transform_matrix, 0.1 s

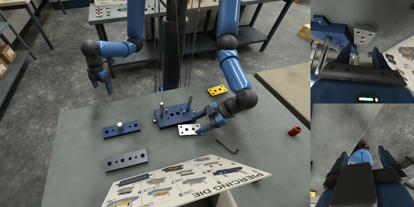R 428 -416 91, 6 -4 -100, -50 -87 0, 94. L 632 55 59, 6 -70 -71, 100 9 0, 62. Base. Camera 989 -113 645, -64 -3 -77, -2 100 -3
right matrix: 0.866 -0.497 0.065 0.428 -0.495 -0.868 -0.036 -0.416 0.074 -0.001 -0.997 0.091; gripper: 0.094
left matrix: -0.063 0.996 0.060 0.632 0.709 0.087 -0.700 0.055 -0.703 -0.001 -0.711 0.059; gripper: 0.062
base: 0.000 0.000 0.000

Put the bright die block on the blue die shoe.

right matrix: 0.866 -0.497 0.064 0.428 -0.495 -0.868 -0.036 -0.416 0.074 -0.001 -0.997 0.091
left matrix: -0.063 0.996 0.060 0.632 0.709 0.087 -0.700 0.055 -0.703 -0.001 -0.711 0.058
